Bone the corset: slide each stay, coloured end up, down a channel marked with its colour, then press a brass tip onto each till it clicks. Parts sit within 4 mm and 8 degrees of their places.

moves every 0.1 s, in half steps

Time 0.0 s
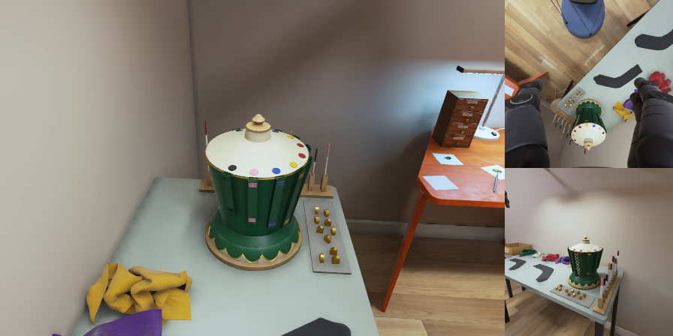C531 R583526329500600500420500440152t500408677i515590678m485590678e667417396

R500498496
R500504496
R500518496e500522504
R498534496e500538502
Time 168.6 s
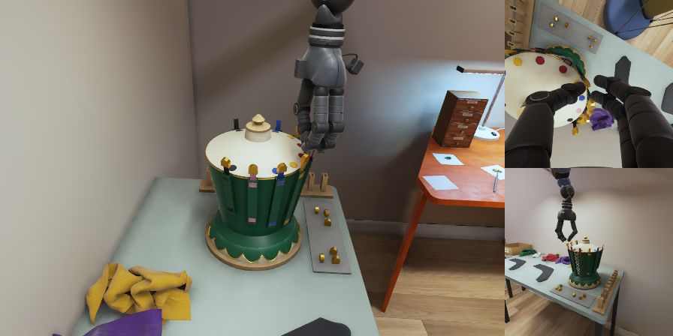C531 R531574400497600492529493405011t500482676i515517678m485515677e616459472

R582526538502512498500m500502501e560516547
R586552546502516496500e558528551
R574576550504518496500e542544548
R560592549504520496500e528558545
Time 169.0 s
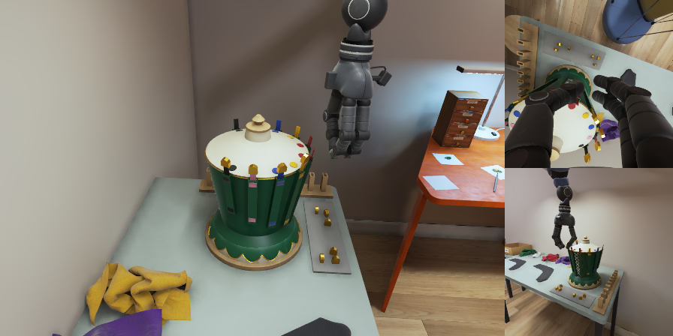C531 R548584410498600494519495402013t500481677i515517678m485517678e627464482

R544602548504520496500e516566539
R532608548504520496500e508572536
R526612547504518496500e502574532
R522612545506518498500e499574528
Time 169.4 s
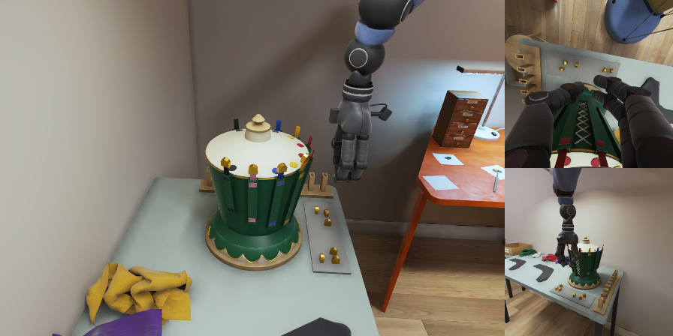C531 R555604419500600496506496400013t500481677i515517678m485517678e629478489

R514606541506518500500e495572522
R506596532504516500500e493566518
R495582522504512500500
R487570511504508500500
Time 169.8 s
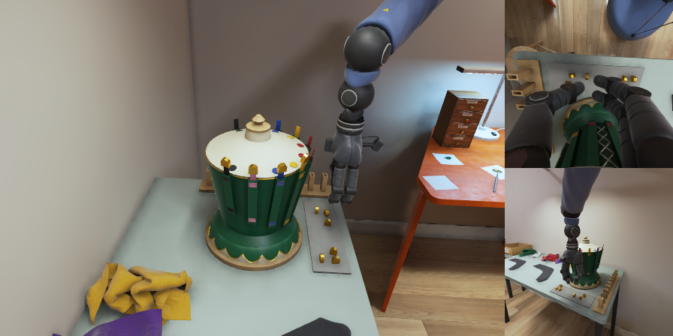C531 R557628428501600499493499400013t500481677i515517678m485517678e626491493

R480554501
R482544497
R490532498
R498524498
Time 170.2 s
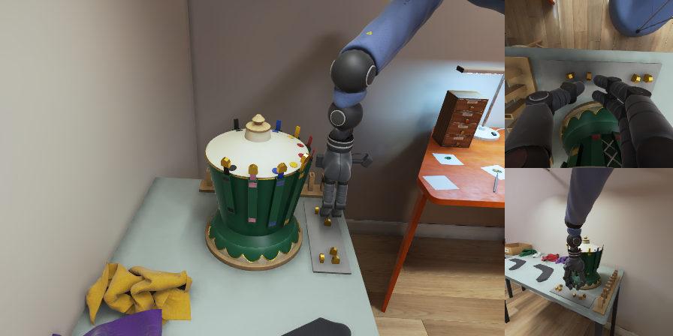C531 R554639429501600500492500400013t500481677i515517678m485517678e622499492

R500510498
hold
hold
hold
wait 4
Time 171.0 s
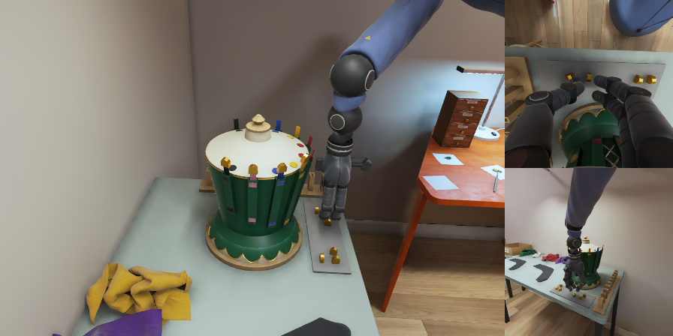C531 R554640429500600500492500400013t500481677i515517678m485517678e621500492

R500510496e496508500
R498524496e492518500
R498532496e496524504
R500530498e498526504
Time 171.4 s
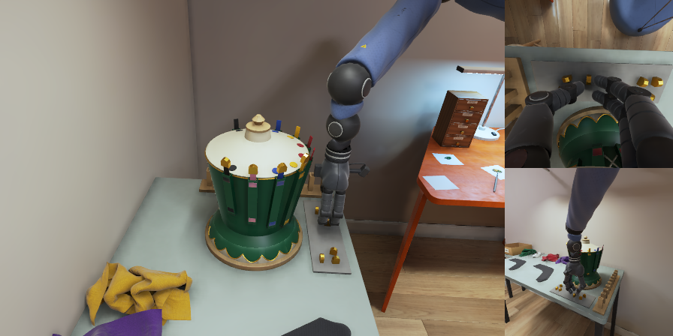C531 R553646429500600500492500400013t500481677i515517678m485517678e620503492

R500522498e500518504
R500514498e502514504
Re500510502
hold
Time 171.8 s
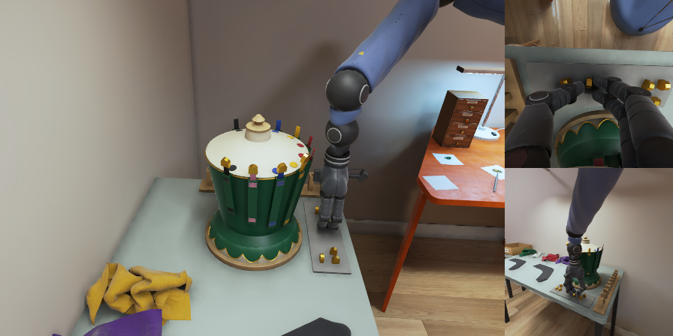C531 R553648429500600500492500400013t500481677i515517678m485517678e619506492

hold
Rt500504500i500496500m500496500
Rt500505500m500495500
Rt500505500i500496500m500495500
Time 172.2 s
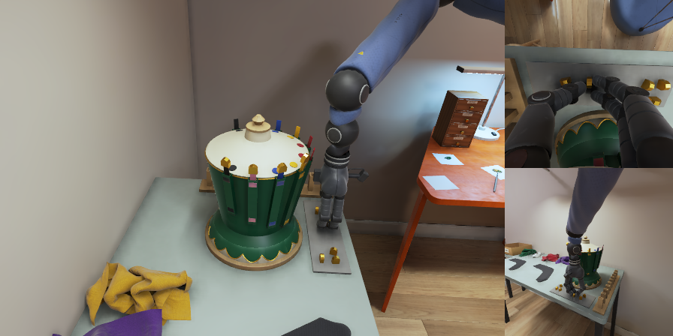C531 R553648429500600500492500400007t500485677i515514678m485513678e619506492

Rt500505500i500495500m500495500
R500498496t500505500m500495500
Rt500502500i500499500m500495500
Rt500513494i500490496m500491496
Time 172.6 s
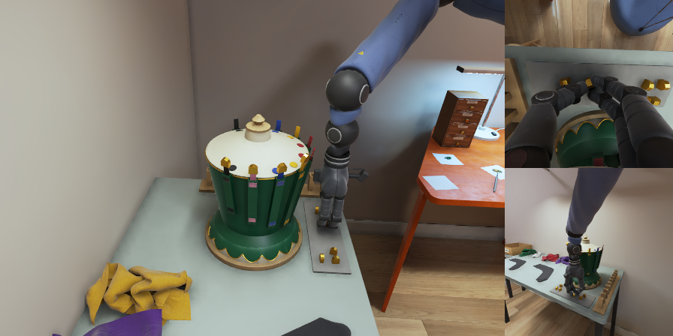C531 R553648429500600500492500400000t500488677i515512678m485508678e619506492

Rt500526485i500479490m500481490
Rt500534477i500470484m500475485
Rt500531479i500469483m500479487
Ri500467482m500479488
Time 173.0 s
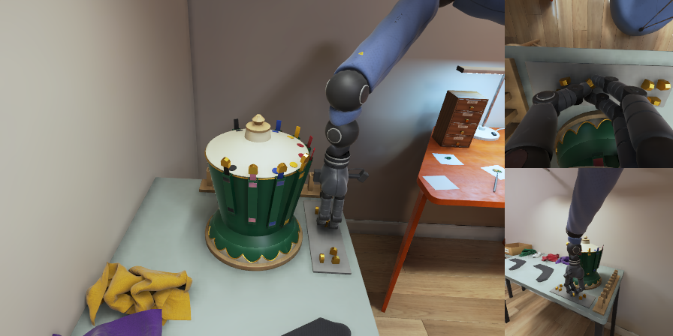C531 R553649429500600500492500400000t500493674i515513678m485501674e619506492

Rt500530481
hold
R500494498
R500480498
R500466498
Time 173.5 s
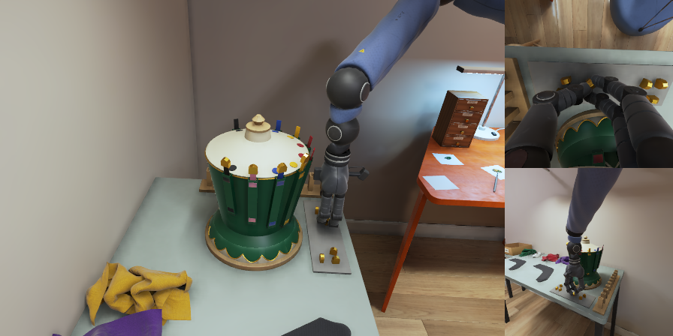C531 R553646429500600500492500400000t500493674i515512678m485501674e619505492

R502458496
R508456496e516472503
R518444495500498500500t500529482i500467481e526462505
R526430493500494500500e534454506
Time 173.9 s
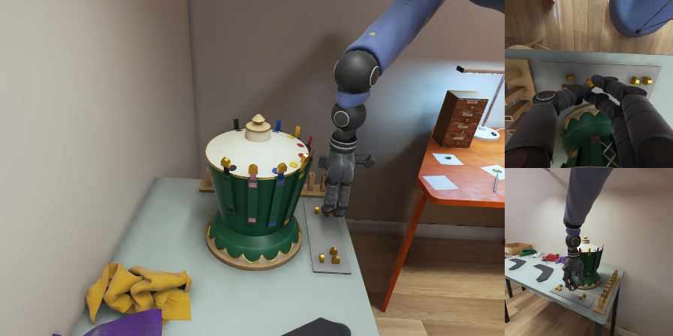C531 R556636428500600500493500400000t500493674i515512678m485501674e623498493

R520410491500486498500e532440502
R509396486498478498500e526430493
R491382482498472498500e519422485
R479376479498468496500e509420476
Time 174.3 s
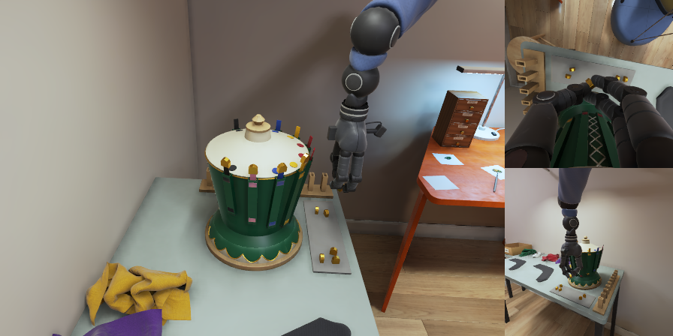C531 R557614426500600499510499400000t500493674i515512678m485501674e629483491

R469374476500466496500e501420470
R463374476500466496500e498422466
R459376474498466498500e496424462
R455380472498468498500e492428460
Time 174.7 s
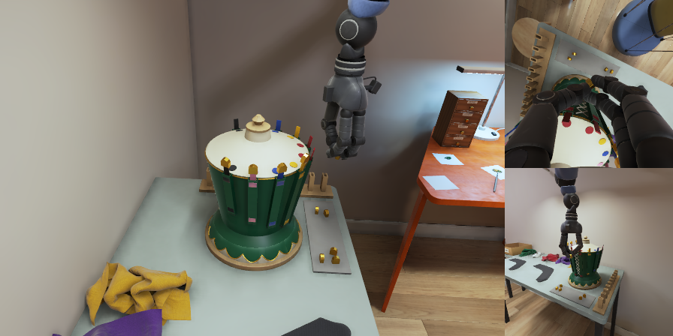C531 R550592422502600499530498405000t500493674i515512678m485501674e629466484

R451390470498468498500e482436455
R448404465498472498500t500529483i500466481e474446453
R446432463498478498500
R446458461500484498500
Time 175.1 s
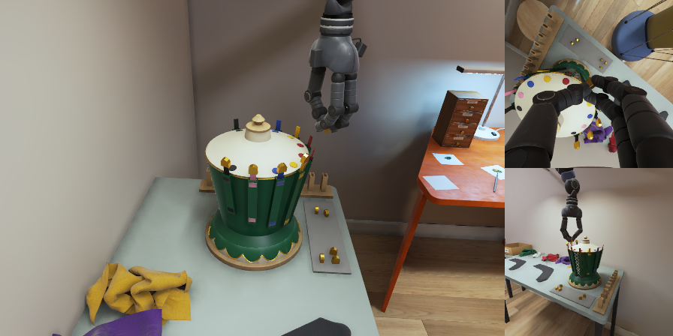C531 R538571415504600498550496414000t500493674i515512678m485501674e624454474

R448490463500490500500
R451510468500494500500
R469522480
R484520491
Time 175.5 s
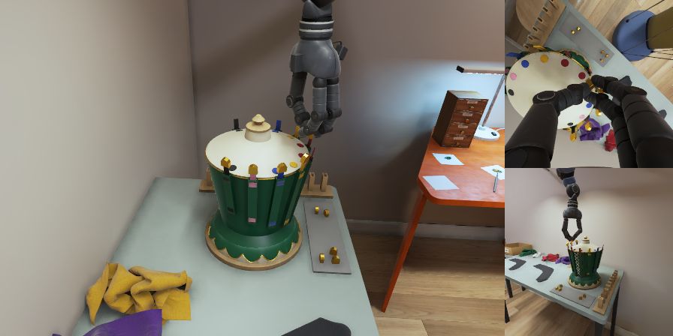C531 R529573410505600498553496416000t500493674i515512678m485501674e614454468

R498512496
Ri500465480
hold
hold
hold
